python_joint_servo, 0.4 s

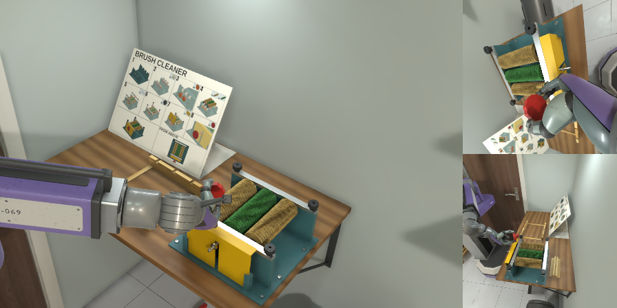R joints 53 83 13 51 -73 79, 535 -323 213, 86 51 -5, 7 -21 -98, 49, tips 16 15 122, 24 79 123, 6 79 123, -8 28 65, -17 31 57. Torso joints 688. Base. Camera -140 -852 955, 66 47 -59, 61 -79 5
arm.servo_j([0.918, 1.451, 0.013, 0.897, -1.274, 1.380])
arm.gripper.move(0.049)
arm.move_thumb(0.016, 0.015, 0.122)
arm.move_index(0.024, 0.079, 0.123)
arm.move_middle(0.006, 0.079, 0.123)
arm.move_ring(-0.008, 0.028, 0.065)
arm.move_little(-0.017, 0.031, 0.057)
torso.move(0.688)
base.move(0.000, 0.000, 0.000)

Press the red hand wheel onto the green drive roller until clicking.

arm.servo_j([1.078, 1.345, 0.014, 1.009, -1.386, 1.741])
arm.gripper.move(0.035)
arm.move_thumb(0.017, 0.035, 0.118)
arm.move_index(0.023, 0.066, 0.122)
arm.move_middle(0.006, 0.068, 0.121)
arm.move_ring(-0.008, 0.028, 0.064)
